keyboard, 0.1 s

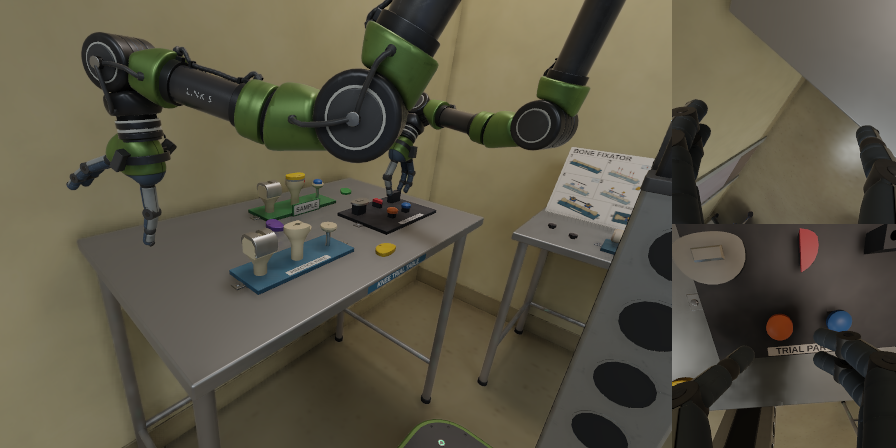R 199 288 993, 0 100 1, 69 -1 73, 52, tips 0 -35 145, 12 34 147, -12 34 147. L -359 221 546, -54 83 15, 80 56 -22, 126, tips 0 75 145, 12 -74 147, -12 -74 147. Base. Camera 1240, 2 38 92, 100 -6 0

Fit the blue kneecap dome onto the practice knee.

R> d10 f4 w11
